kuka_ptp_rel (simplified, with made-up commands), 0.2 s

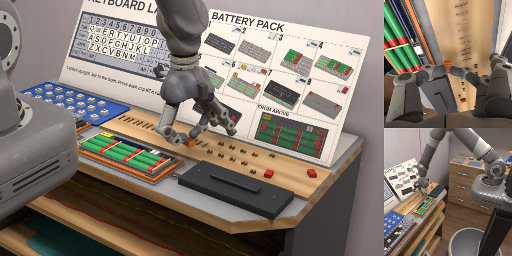R joints -11 47 -8 106 4 28 7, 603 38 46, 7 -2 -100, 95 -31 7, 8, tips 0 -18 158, 30 102 174, 0 14 160, -30 101 174. Torso joints 829. Base. Camera -289 -550 589, 76 49 -43, 55 -83 2

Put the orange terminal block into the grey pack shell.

PTP_REL {A1 -7.08, A2 0.61, A3 -7.03, A4 0.68, A5 6.97, A6 1.50, A7 17.09}
GRIP(0.0)
SET_index({index_x 0.0, index_y -1.3, index_z 0.0})
SET_ring({ring_x 0.0, ring_y -0.4, ring_z 0.0})
